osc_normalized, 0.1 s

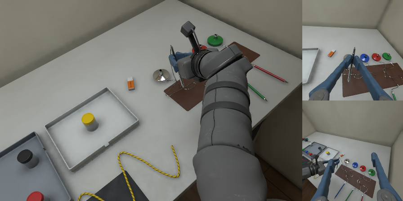R 431 -447 387, 87 0 -50, 0 -100 0, 124. L 596 -288 151, 58 -62 -53, -74 -68 -2, 6. Camera 461 222 618, 27 -56 -78, -95 -30 -11

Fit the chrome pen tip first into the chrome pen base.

[0.000, 0.000, 0.000, 0.000, 0.000, 0.000, -1.00, 0.048, -0.035, 0.016, -0.084, -0.077, 0.003, 0.89]
